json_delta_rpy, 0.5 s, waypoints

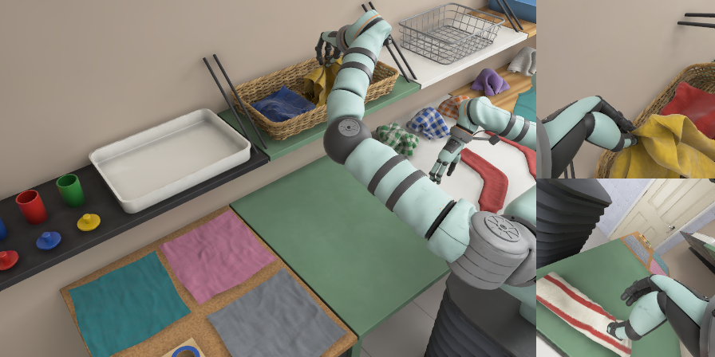R 426 -195 134, 0 0 -100, 1 100 0, 40, tips 12 13 104, 18 66 105, 3 66 105. L 687 45 477, 36 0 -93, -93 1 -36, 0, tips 11 -29 105, 18 -39 105, 2 -41 106. Base. Camera -146 796 1028, 64 -42 -65, -58 -81 -4

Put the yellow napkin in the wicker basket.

{"right": {"position": {"x": 0.0, "y": -0.3, "z": 0.4}, "grip": 0.50, "thumb": {"thumb_x": 0.1, "thumb_y": 0.3, "thumb_z": 0.0}, "index": {"index_x": 0.0, "index_y": -0.4, "index_z": 0.0}, "middle": {"middle_x": 0.0, "middle_y": -0.4, "middle_z": 0.0}}, "left": {"position": {"x": 10.8, "y": 0.6, "z": -7.7}, "rotation": {"roll": 0.0, "pitch": -0.7, "yaw": 0.0}, "thumb": {"thumb_x": 3.4, "thumb_y": -19.0, "thumb_z": -6.6}, "index": {"index_x": -2.4, "index_y": 10.6, "index_z": -4.8}, "middle": {"middle_x": 2.0, "middle_y": 6.2, "middle_z": -3.5}}, "base": {"forward": -0.3, "left": 0.0, "turn_left": 0.0}}
